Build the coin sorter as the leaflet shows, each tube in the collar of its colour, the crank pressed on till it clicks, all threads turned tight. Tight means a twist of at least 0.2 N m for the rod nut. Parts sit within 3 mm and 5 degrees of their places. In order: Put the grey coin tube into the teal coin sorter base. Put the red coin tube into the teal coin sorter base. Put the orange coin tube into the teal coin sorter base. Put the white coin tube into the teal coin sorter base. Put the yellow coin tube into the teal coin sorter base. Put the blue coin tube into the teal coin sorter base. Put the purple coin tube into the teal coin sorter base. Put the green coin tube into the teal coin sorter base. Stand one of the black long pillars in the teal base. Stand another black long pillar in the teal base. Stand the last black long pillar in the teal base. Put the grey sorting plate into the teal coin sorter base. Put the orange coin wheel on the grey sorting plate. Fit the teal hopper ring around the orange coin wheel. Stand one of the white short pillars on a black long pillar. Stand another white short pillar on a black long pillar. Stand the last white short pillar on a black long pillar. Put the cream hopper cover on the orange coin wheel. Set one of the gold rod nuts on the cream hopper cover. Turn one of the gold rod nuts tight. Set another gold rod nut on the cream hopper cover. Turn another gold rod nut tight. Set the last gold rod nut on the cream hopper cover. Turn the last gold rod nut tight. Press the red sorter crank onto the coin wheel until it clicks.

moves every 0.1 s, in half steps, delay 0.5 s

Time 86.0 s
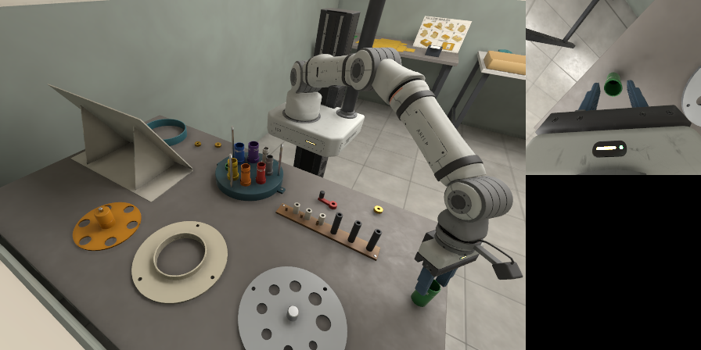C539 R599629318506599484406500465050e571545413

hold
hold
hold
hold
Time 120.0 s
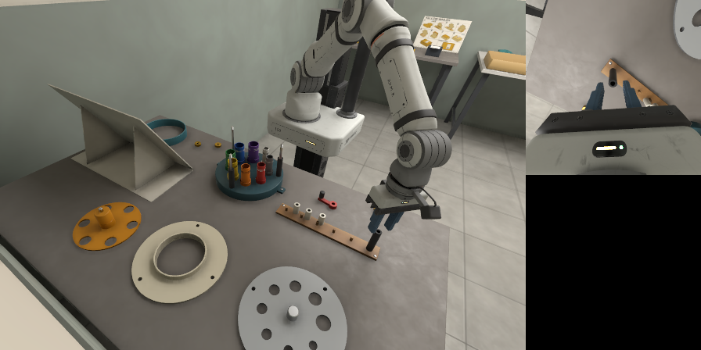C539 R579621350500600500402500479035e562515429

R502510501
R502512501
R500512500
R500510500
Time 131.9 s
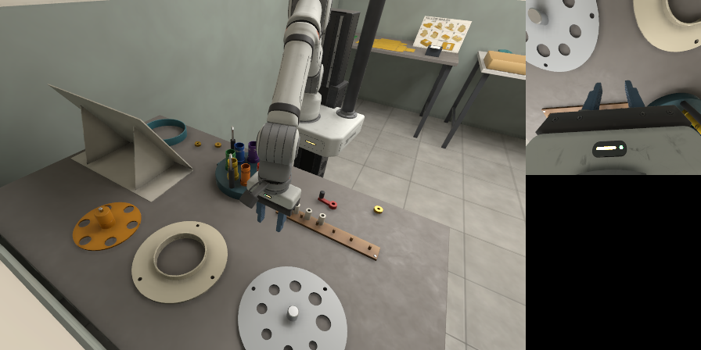C539 R511621350500600501414500552042e529518427

R500518477
R500516493
R498508499498500499500
hold
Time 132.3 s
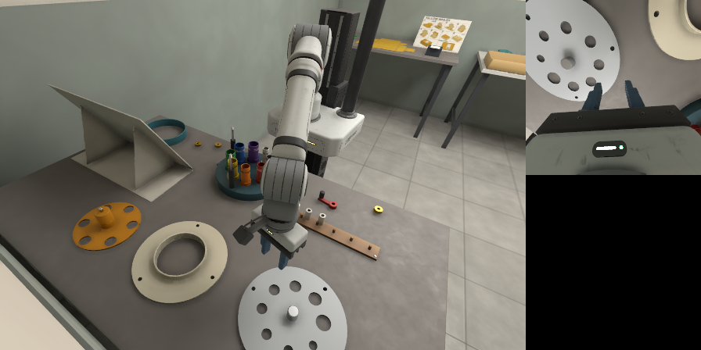C539 R514627328500600500430500572042e530537415

hold
hold
B503500503
B511500510
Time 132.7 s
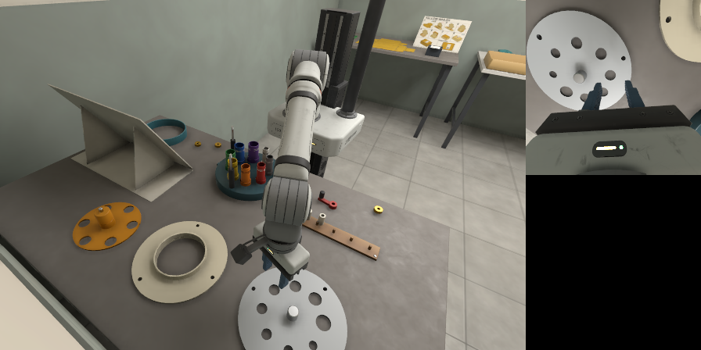C539 R514631322500600500436500577042e530548411

B521500521
R501504498 B528501532
R503502499 B530502538
B527503535
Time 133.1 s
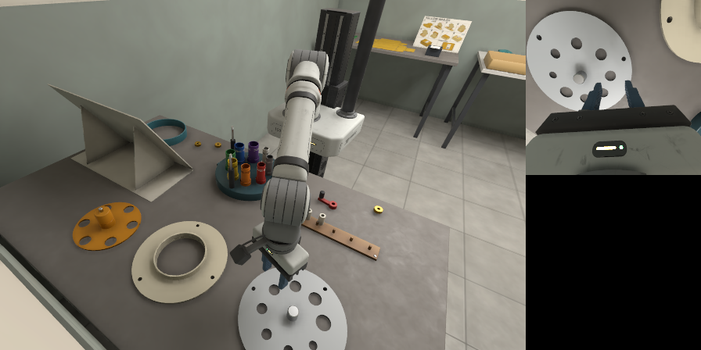C539 R514631322500600500436501577042e530547411

B518504522
hold
R497496505
hold
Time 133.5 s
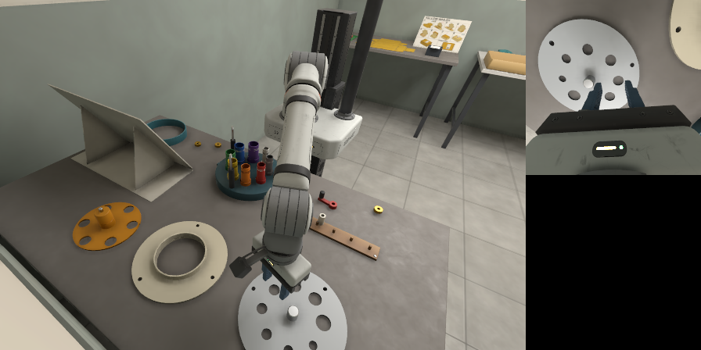C539 R516631314500600500433501575042e528547404

R498502499
hold
hold
B500500500
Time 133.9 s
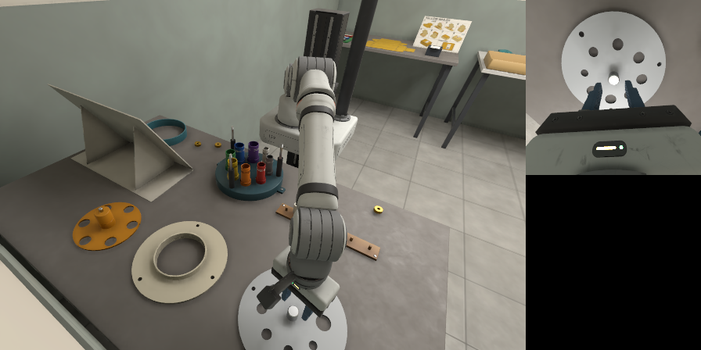C539 R525631307500600500429500570042e531547397

R500504500
R498508499
R500510500500502500500
R499510497
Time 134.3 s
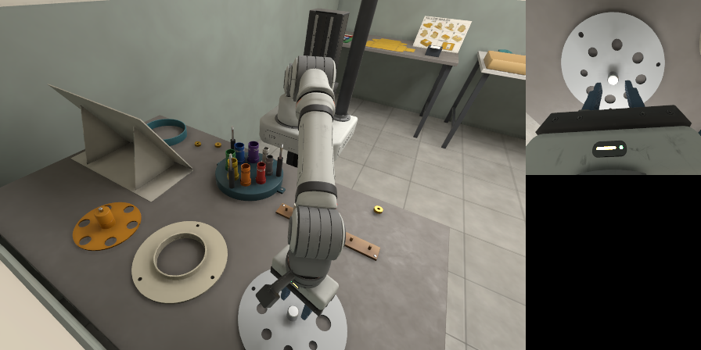C539 R524631307500600500428501570042e531547397

R501510498
R500510500
R500510500
R500512500502502501500
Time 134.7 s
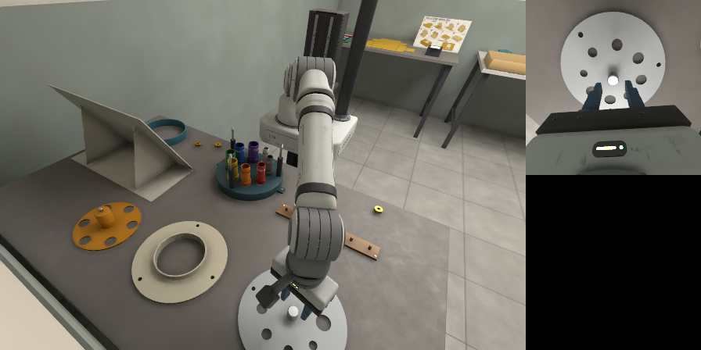C539 R524632307500600500428501570042e531548397

R500512500
R500510500500500500500
R500508500
R500510500
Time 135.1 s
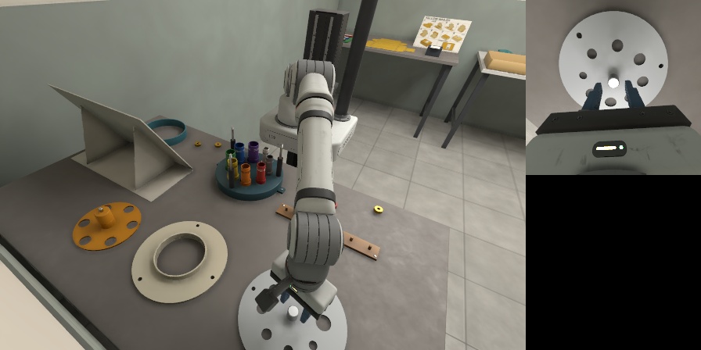C539 R524634306500600500429501571042e531549396

R500512500
R500510500
R500510500
R500510500500500500491
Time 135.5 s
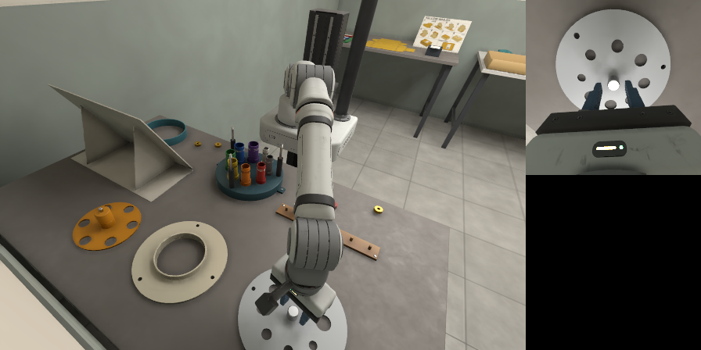C539 R524637306500600500430500571042e531551396

R500512500
R500510500
R500506500
hold
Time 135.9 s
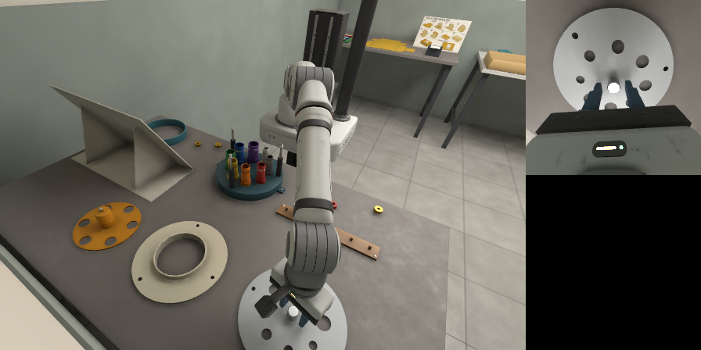C539 R524639306500600500429500571042e531552395

R499500502500500500467
hold
hold
hold
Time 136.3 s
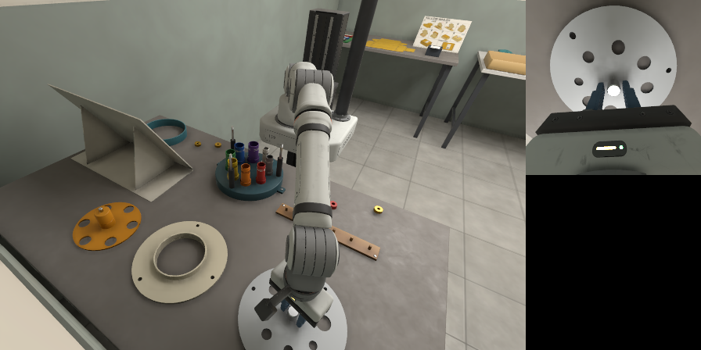C539 R524641306500600500429500571033e531554395

hold
hold
R500490500
R500480500
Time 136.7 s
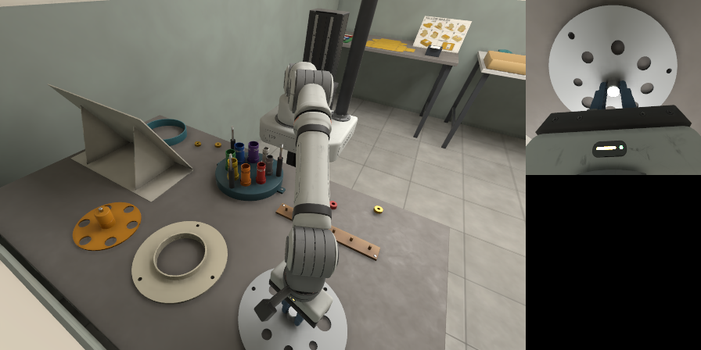C539 R524642306500600500429500571023e530554395

R500468500
R502464501
R502468501
R500476500
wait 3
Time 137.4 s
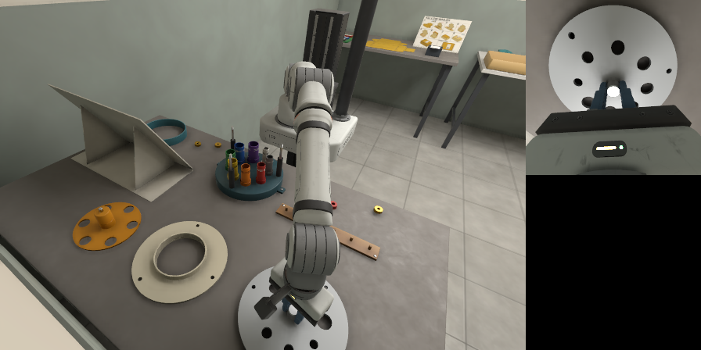C539 R524639306500600500429500571023e530552395

B496500496
B484500485
B471501471
R501492505 B464500464
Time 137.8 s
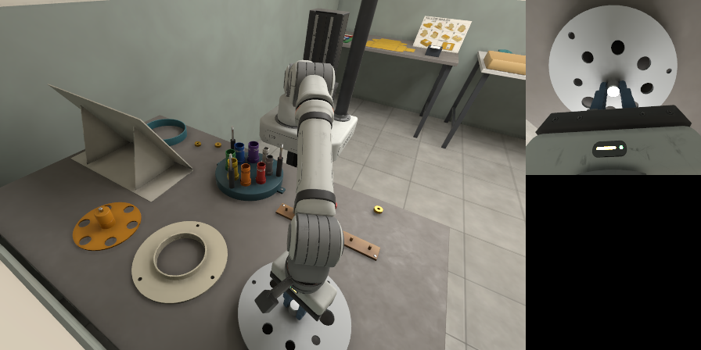C539 R524634306500600500429500571023e531550396

R498494503 B467498465
B478497469
hold
R499500497
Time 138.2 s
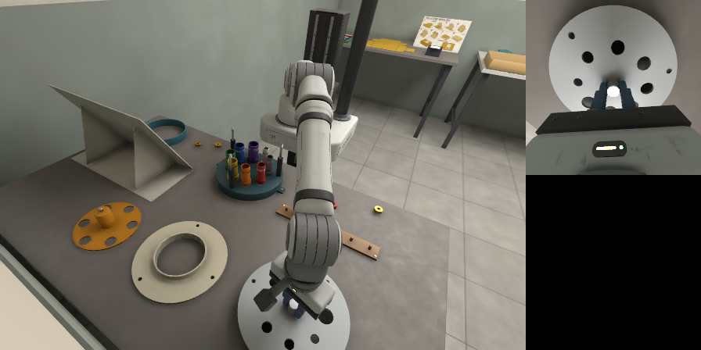C539 R523635308500600501430500572023e531550398

R504500498
hold
hold
hold
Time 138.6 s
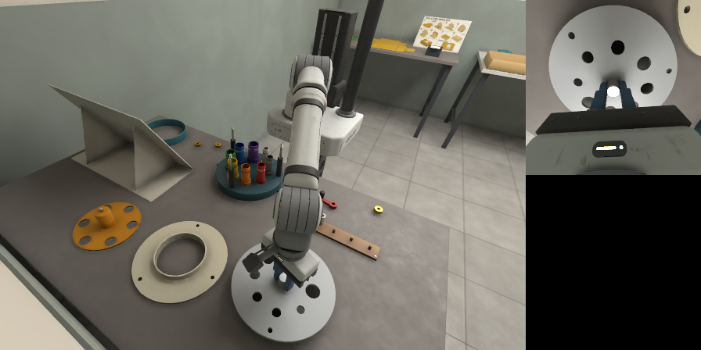C539 R518634321500600500435500576023e531550410

hold
hold
hold
hold
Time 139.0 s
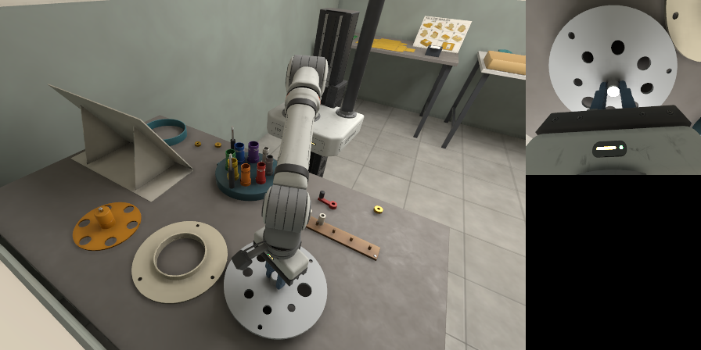C539 R515634322500600500436500577023e530550410

R500482500 B500500500
R501464503
R500438504500498500500
R498424511500496500500
